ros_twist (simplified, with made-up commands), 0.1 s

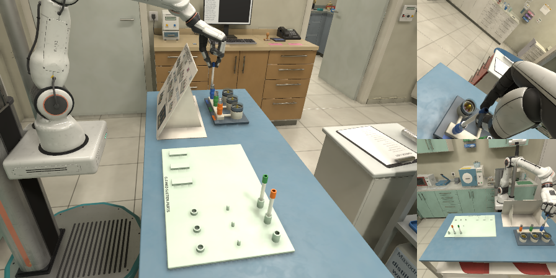R 666 258 199, 8 -2 -100, 100 1 8, 0, tips 22 52 176, 23 81 178, 9 64 89, -14 61 79, -31 59 73. Base. Camera 440 -939 541, 15 84 -52, 99 -16 4

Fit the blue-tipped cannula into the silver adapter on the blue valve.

twist: {linear: {x: 0.005, y: -0.003, z: 0.034}, angular: {x: -0.08, y: -0.16, z: 0.00}}
gripper: {position: 0.000}
thumb: {thumb_x: 0.000, thumb_y: 0.000, thumb_z: 0.000}
index: {index_x: 0.000, index_y: 0.000, index_z: 0.000}
middle: {middle_x: 0.000, middle_y: 0.000, middle_z: 0.000}
ring: {ring_x: 0.000, ring_y: 0.000, ring_z: 0.000}
little: {little_x: 0.000, little_y: 0.000, little_z: 0.000}
cmd_vel: {linear: {x: 0.000, y: 0.000}, angular: {z: 0.00}}
